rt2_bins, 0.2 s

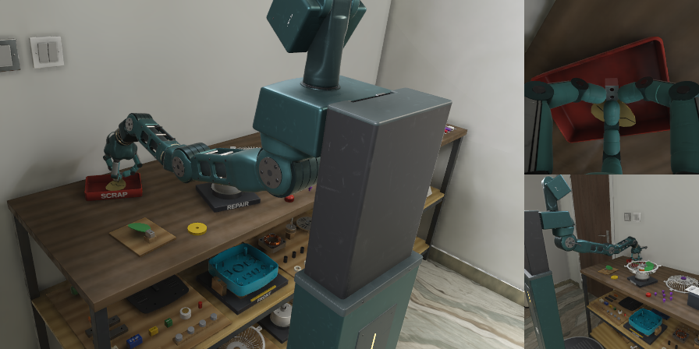R 780 40 861, 21 1 -98, -94 -29 -20, 12, tips 0 -16 136, 14 8 137, -9 5 137. Base. Camera -456 582 1530, 65 -62 -44, -66 -75 7

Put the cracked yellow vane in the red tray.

0 128 128 118 128 128 128 255 128 128 128 128 128 128 128 128 128 128 128 128
